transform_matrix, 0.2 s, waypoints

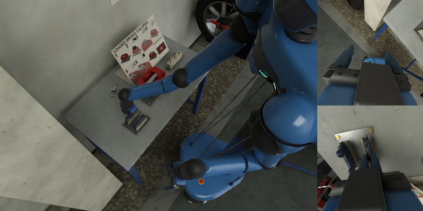R 595 -157 62, 0 0 -100, 80 -59 0, 15. L 369 250 203, 48 0 -88, 0 -100 0, 94. Base. Camera 387 443 1274, 2 -48 -88, -100 -2 -2
right matrix: 0.594 0.804 -0.004 0.595 0.804 -0.594 0.003 -0.157 0.001 -0.005 -1.000 0.062; gripper: 0.015
left matrix: 0.876 -0.001 0.482 0.369 -0.001 -1.000 -0.001 0.250 0.482 0.000 -0.876 0.203; gripper: 0.094
base: 0.000 0.000 0.000

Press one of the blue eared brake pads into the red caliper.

right matrix: 0.595 0.804 -0.003 0.595 0.804 -0.595 0.004 -0.157 0.001 -0.004 -1.000 0.062; gripper: 0.000
